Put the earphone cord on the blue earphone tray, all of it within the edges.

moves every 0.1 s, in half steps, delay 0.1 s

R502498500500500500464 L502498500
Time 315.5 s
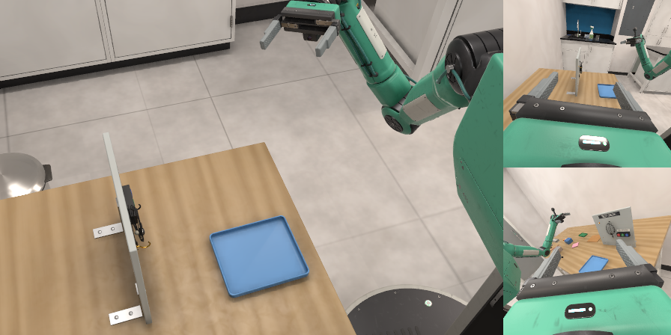C550 R528667466455507411414524545110e610732497 L498669297469507595595508530110e589717262

R495502488502504500500
R481508470508508497500
R465516449511514493500
R451522434515518492500
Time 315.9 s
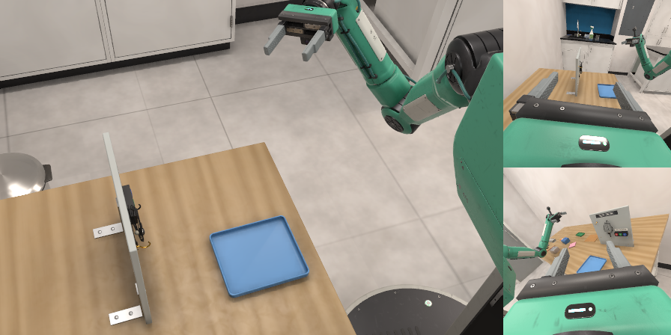C550 R523669460451513414417524551074e609732498 L498669297469507595595508530110e588717262

R444524425517520492500
R442526421517522490500e466484517
R440528420519524490500e449482517
R438528418519526490500e433480515
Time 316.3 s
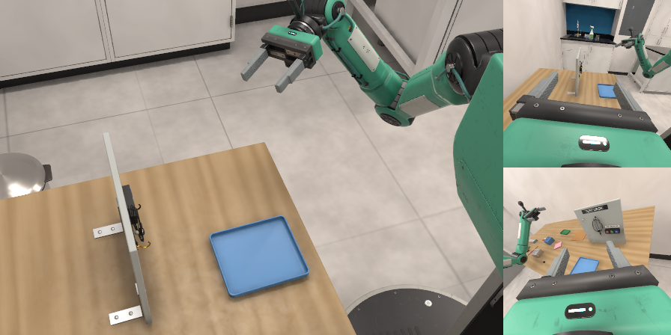C550 R510675443440528425428522566074e602729501 L498669297469507595595508530110e589717262

R440526418519526490500e418478506
R440526418519524490500e403480489
R440526420519524490500e392488468
R440526421519524490500e386492447
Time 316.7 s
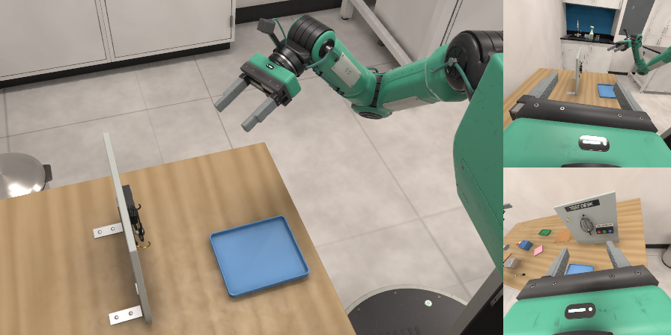C550 R497681425431542442442516580074e583725499 L498669297469507595595508530110e589717262

R440526420519524490500e386494429
R442526419519524490500e393494414
R444524421519524490500e402492405
R446522425519524490500
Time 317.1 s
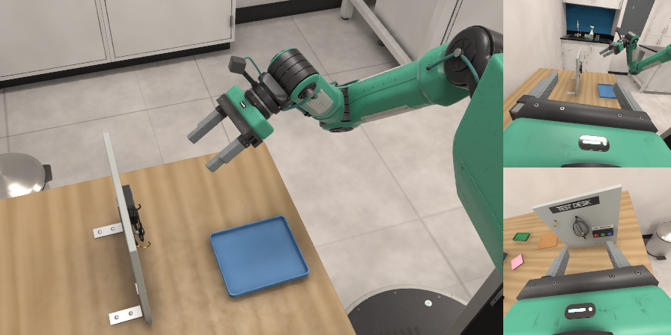C550 R484688408426555461458508591074e560724483 L498669297469507595595508530110e589717262

R453518434515520492500e426480425
R465514449512514495500e442470458
R479508470508510495500e460472482
R493502489
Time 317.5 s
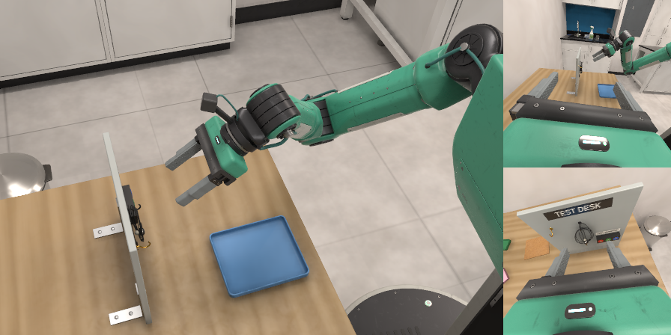C550 R476691397425561476469500595074e548719472 L498669297469506595595508530110e589717262

hold
hold
hold
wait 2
R502498504
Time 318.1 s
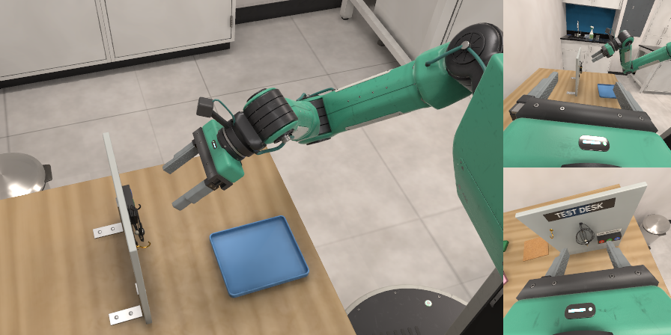C550 R475691396425562476470500595074e547719472 L498669297469506595595508530110e589717262

hold
hold
R500500500
R489514495500498502500e497494512
R477530488500498504500e498488524
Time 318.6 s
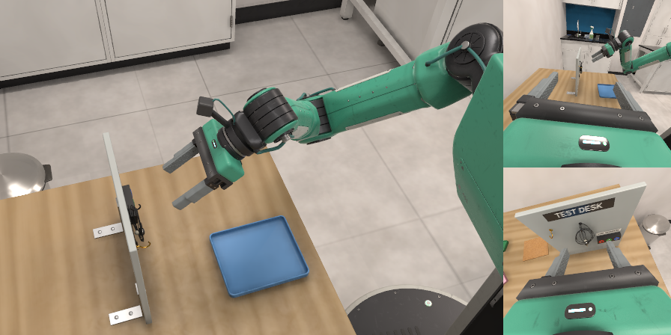C550 R475692396425561476469500595074e547718473 L498669297469506595595508530110e589717262

R464546481499498506500e506498516 L502498502
R458552478497496508500e511506505
R460550478497496508500e503496514
R464540483499498506500e488476525
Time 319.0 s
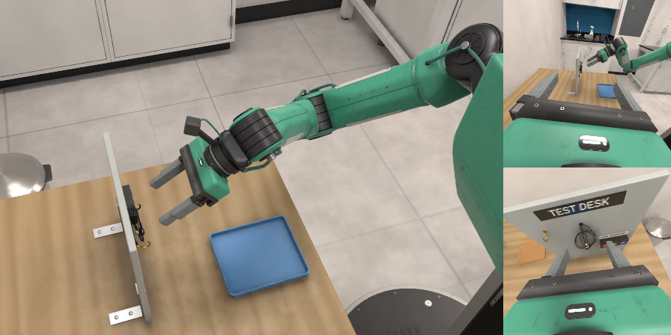C550 R467702392423558474468500595074e548717476 L498669297469506595595508530110e589717262

R471530489498498504500e484474520
R475522492e487482509
R479516492e488488499
R481512494e489490495
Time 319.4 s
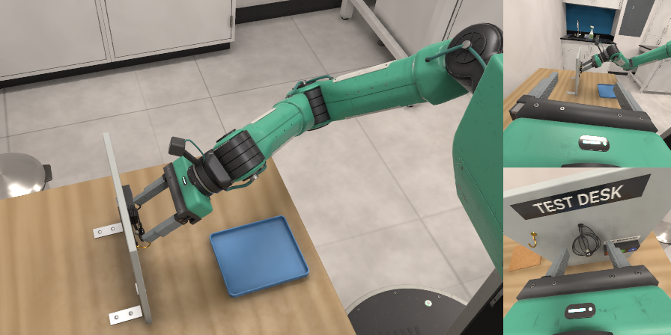C550 R460709389422556473467500594074e545713479 L498669297469507595595508530110e589717262

R490506497
hold
hold
R500498500500500500460
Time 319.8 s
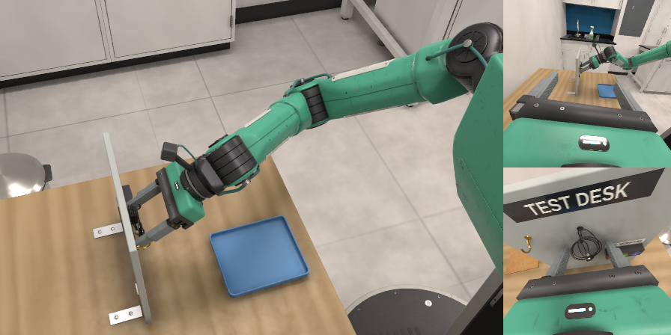C550 R458710389422556473467500594074e545713479 L498669297469507595595508530110e589717262

R500498500500500500460
R500498500500500500460
R500500500500500500460
R500500500500500500490
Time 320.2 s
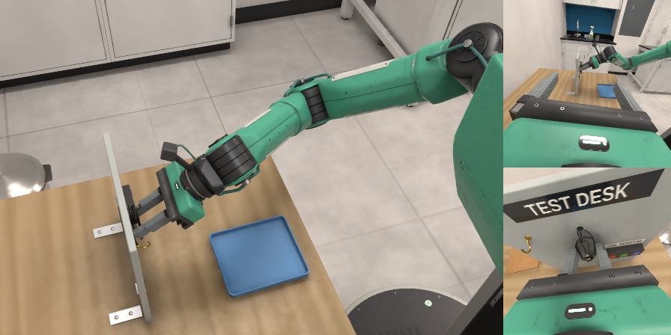C550 R458710389422556473467500594017e545713479 L498669297469506595595508530110e589717262

R500500500500500500495
hold
hold
hold
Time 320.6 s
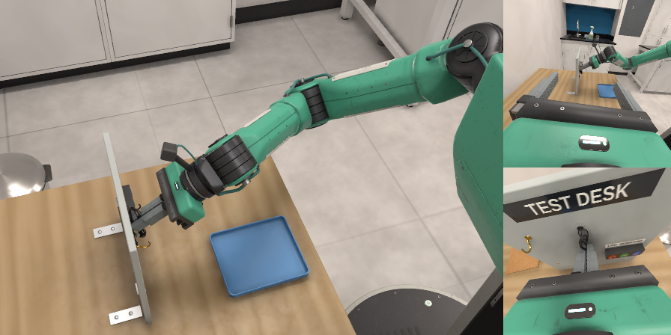C550 R458710389422556472466500594001e545713479 L498669297469507595595508530110e589717262

hold
R502486502
R504472502
R510464503
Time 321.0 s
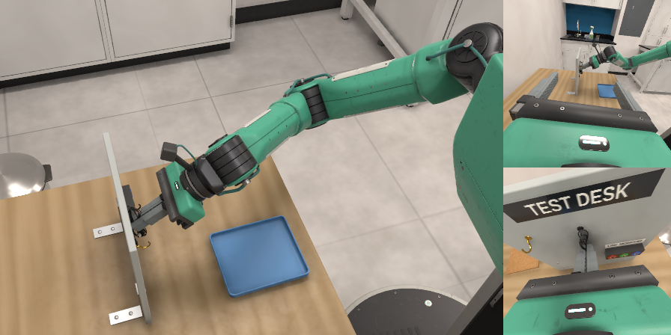C550 R458708389422556472467500594001e544712479 L498669297469506595595508530110e589717262

R519466506
R529466511
R540470514
R542472514
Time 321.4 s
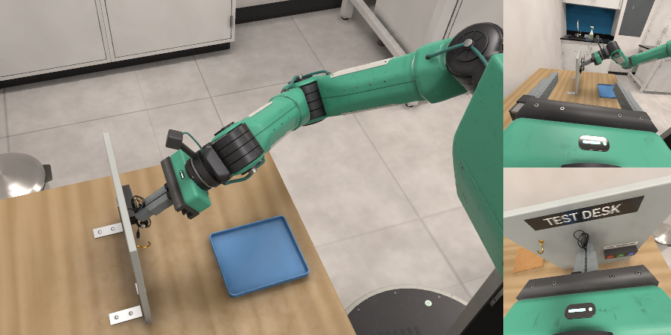C550 R463701390422556473467499594001e544710481 L498669297469506595595508530110e589717262

R535476513
R521486508
R508494503
R502498502
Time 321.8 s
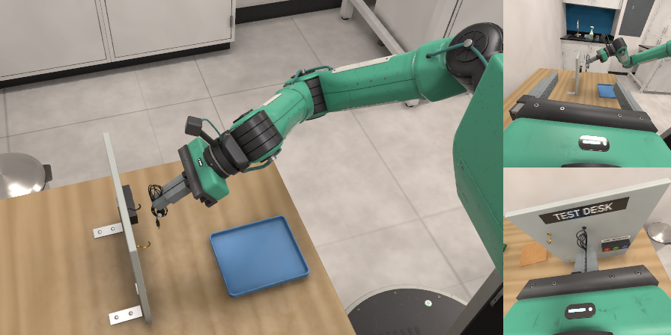C550 R469698392422556472467500594001e545710483 L498669297469506595595508530110e589717262

hold
hold
hold
hold
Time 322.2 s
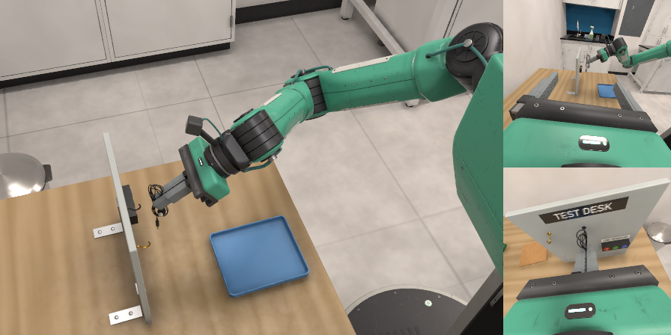C550 R469698392422556473467500594001e545710483 L498669297469506595595508530110e589717262

hold
hold
hold
hold
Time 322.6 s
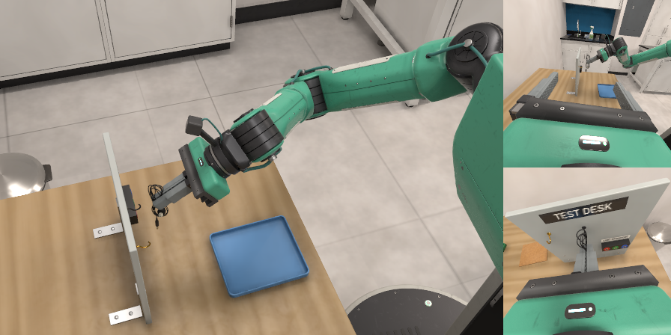C550 R469698392422556473467500594001e545710483 L498669297469506595595508530110e589717262

hold
hold
hold
hold
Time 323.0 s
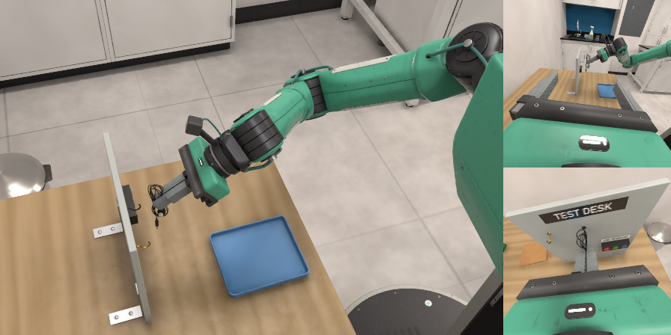C550 R469698392422556473467500594001e545710483 L498669297469506595595508530110e589717262

hold
hold
hold
R519504504500490500500
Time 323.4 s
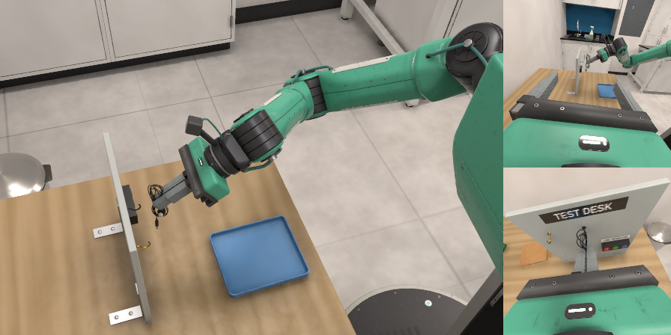C550 R469698392422556473467500594001e545710483 L498669297469506595595508530110e589717262

R535510511502480500500
R550516517502472498500
R558518518502468498500
R564522518502464498500
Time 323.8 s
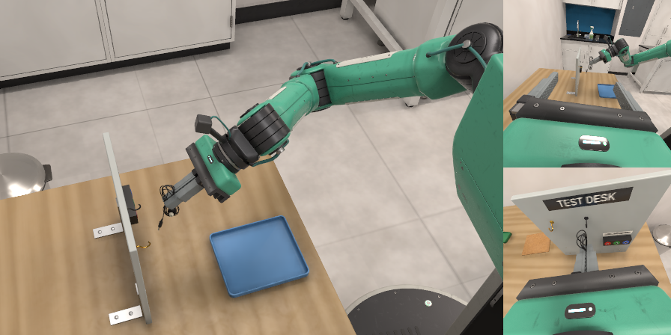C550 R477700395428557461452499588001e552708495 L498669297469506595595508530110e589717262

R566522518502462498500
R566520520502462498500
R568520521502462498500e546452576
R568522521502462498500e543446572
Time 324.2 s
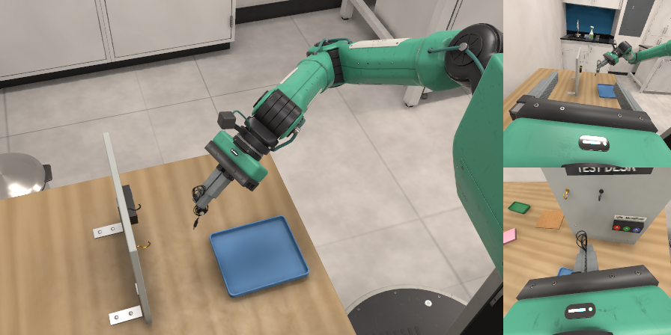C550 R491705399441558444430499572001e562700511 L498669297469506595595508530110e589717262

R568524521502462498500e542444562
R568524521502462498500
R568522521502462498500
R564520520502464498500
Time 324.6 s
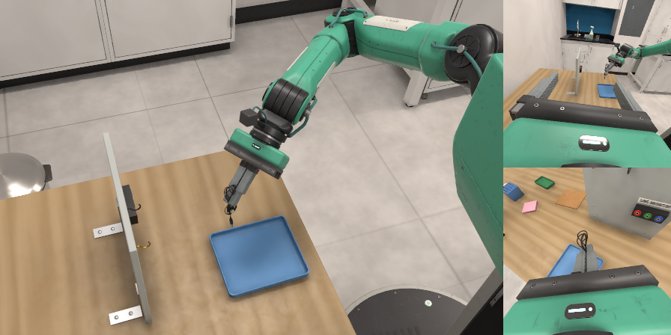C550 R505710403459560431413499550001e571688524 L498669297469507595595508530110e589717262

R560520518504466498500
R548516515502472498500
R535510513502480498500
R521506506
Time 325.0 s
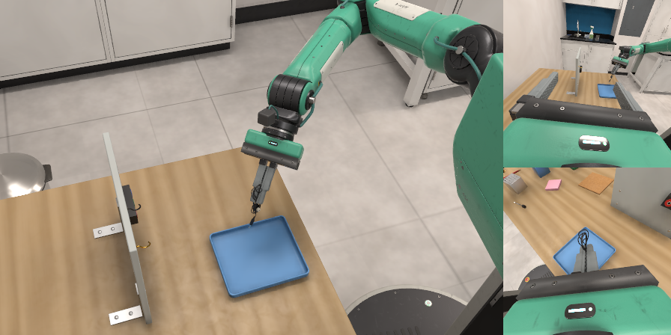C550 R516714407477561424404500529001e576680529 L498669297469507595595508530110e589717262

R510502501500496500500
hold
hold
hold
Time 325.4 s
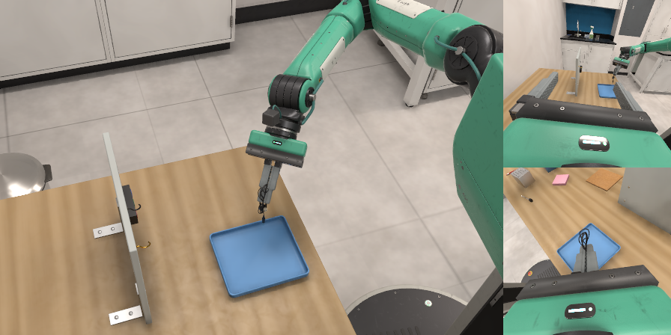C550 R518715408479561424404500526001e577680530 L498669297469507595595508530110e589717262

hold
hold
R502498498
hold
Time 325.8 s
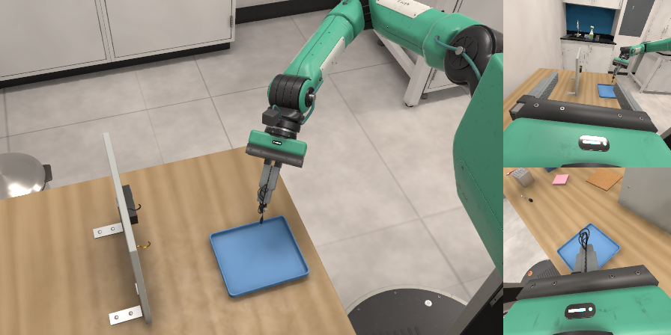C550 R518715408479561424404500526001e577680530 L498669297469507595595508530110e589717262

hold
hold
hold
hold
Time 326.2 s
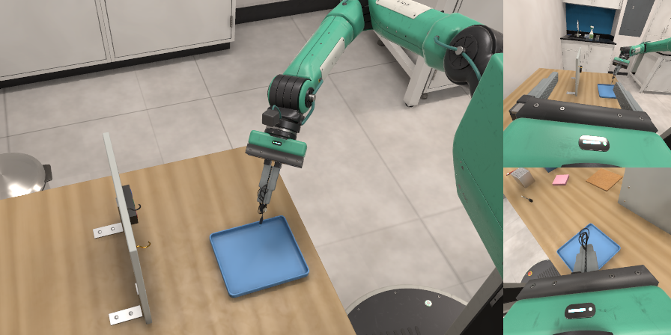C550 R518715407479561424404500526001e577680530 L498669297469507595595508530110e589717262

hold
hold
hold
hold
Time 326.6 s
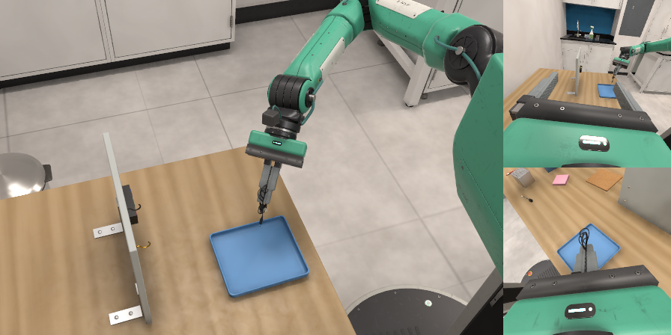C550 R518715407479561424404500526001e577680530 L498669297469507595595508530110e589717262

R502518496502500500500
R501538492
R503548490502500498500
R503550490504500500500
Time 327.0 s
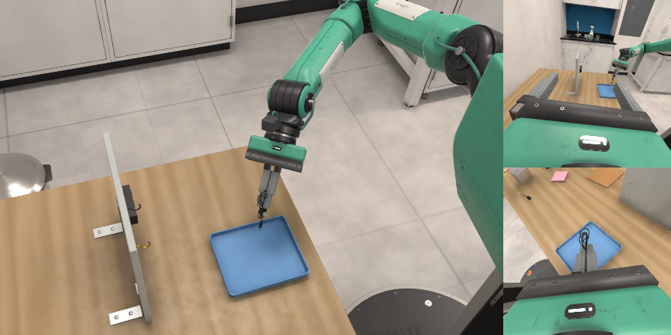C550 R518720406479562424404500526001e576684528 L498669297469507595595508530110e589717262

R503550490504500500500
R501548490
R501544488504500500500
R501540486506500497500
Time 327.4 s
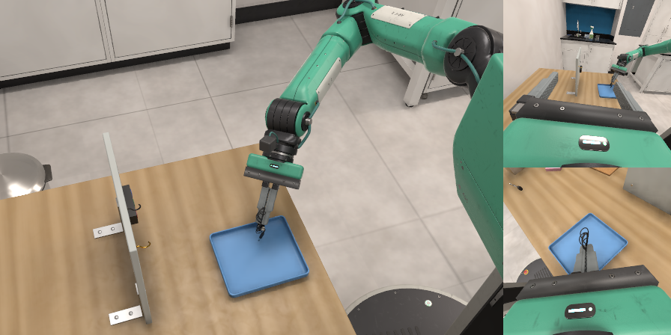C550 R518731404480564426404500526001e576691525 L498669297469507595595508530110e589717262

R498534482508500497500
R496530482508500499500
R496528482508502499500
R498524484
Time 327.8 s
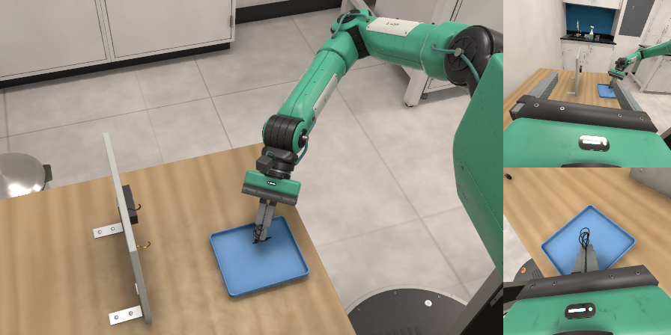C550 R517739400481568429404500526001e573697520 L498669297469507595595508530110e589717262

R499512490504500500500
hold
hold
hold
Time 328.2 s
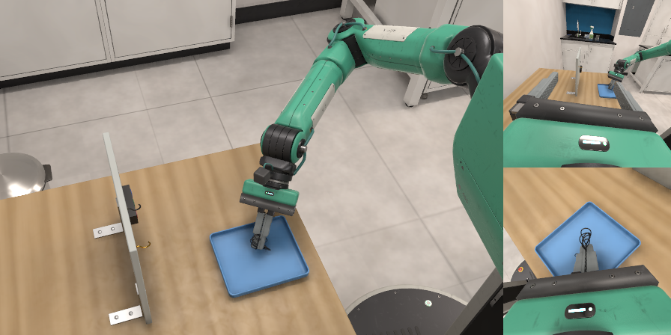C550 R517741398481570431404500527001e572699518 L498669297469507595595508530110e589717262

R502498500500500500540
R502498500500500500540
R502498500500500500538
hold
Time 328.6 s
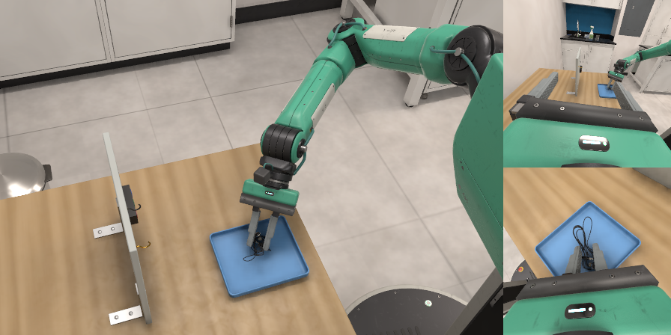C550 R517741398481570431404500527041e572699518 L498669297469507595595508530110e589717262

hold
hold
R503490508
R508472519
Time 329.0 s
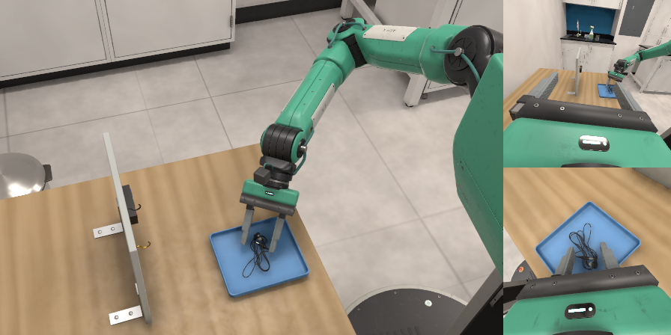C550 R517741398481570431404500527049e572699519 L498669297469507595595508530110e589717262

R511452533
R514438545
R517430551
R517428553
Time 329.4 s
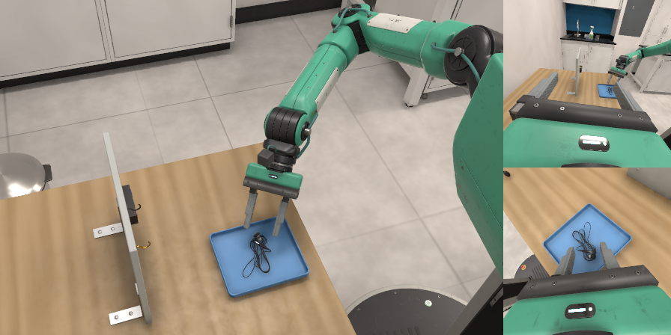C550 R519730406481570431404500527049e576686527 L498669297469507595595508530110e589717262

R515434547
R514446539
R511464525
R505482512
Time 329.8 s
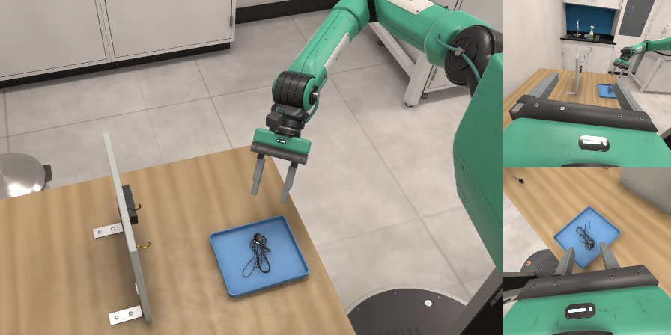C550 R522718416481570431404500527049e581672534 L498669297469507595595508530110e589717262

hold
hold
hold
hold
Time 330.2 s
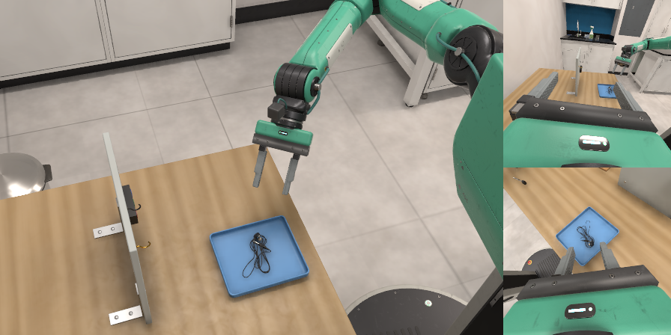C550 R522717417481570431404500527049e581672534 L498669297469507595595508530110e589717262

hold
hold
hold
hold
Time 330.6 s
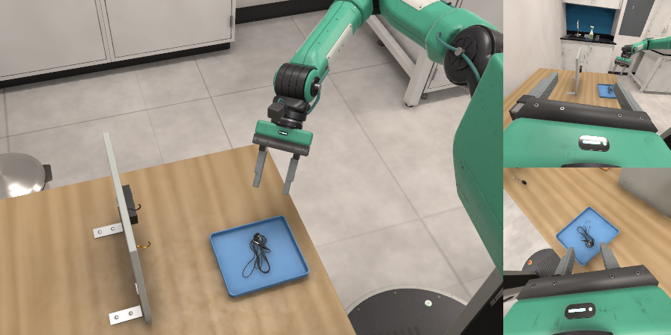C550 R522717417481570431404500527049e581672534 L498669297469507595595508530110e589717262

hold
hold
hold
hold
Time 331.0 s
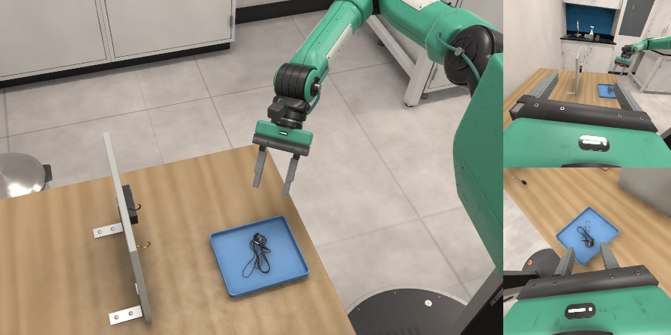C550 R522717417481570431404500527049e581672534 L498669297469507595595508530110e589717262

hold
hold
hold
hold
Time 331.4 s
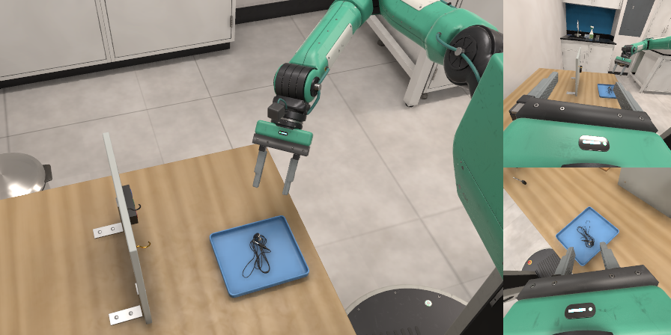C550 R522717417481570431404500527049e581672534 L498669297469507595595508530110e589717262

done
